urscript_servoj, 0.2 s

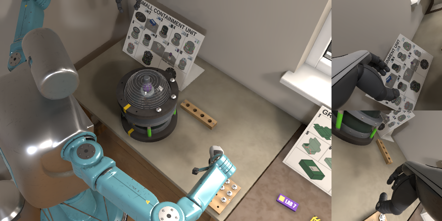R joints 95 79 -98 96 111 -46 -41, 498 -392 855, 0 0 -100, 69 72 0, 15, tips 17 26 107, 17 68 107, 7 43 74. L joints 128 56 -93 90 94 -75 19, 580 299 1122, 0 0 -100, -96 29 0, 49, tips 16 -15 124, 21 -79 125, 4 -79 125. Torso joints 233. Base. Camera 9 -752 2050, 34 46 -82, 81 -59 0
servoj([1.6540, 1.3871, -1.7057, 1.6830, 1.9443, -0.7967, -0.7182]) # right
rq_move(215) # right
set_thumb([0.017, 0.026, 0.107]) # right
set_index([0.017, 0.068, 0.107]) # right
set_middle([0.007, 0.043, 0.074]) # right
servoj([2.2402, 0.9852, -1.6196, 1.5768, 1.6389, -1.3026, 0.3349]) # left
rq_move(125) # left
set_thumb([0.016, -0.015, 0.124]) # left
set_index([0.021, -0.079, 0.125]) # left
set_middle([0.004, -0.079, 0.125]) # left
set_torso([0.233])
set_base([0.000, 0.000, 0.0000])

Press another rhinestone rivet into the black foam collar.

servoj([1.5673, 1.4205, -1.6962, 1.5604, 2.0725, -0.7783, -0.9176]) # right
rq_move(216) # right
set_index([0.017, 0.068, 0.108]) # right
rq_move(124) # left
set_index([0.021, -0.078, 0.125]) # left
set_middle([0.004, -0.078, 0.125]) # left
set_base([0.000, 0.000, 0.0003])
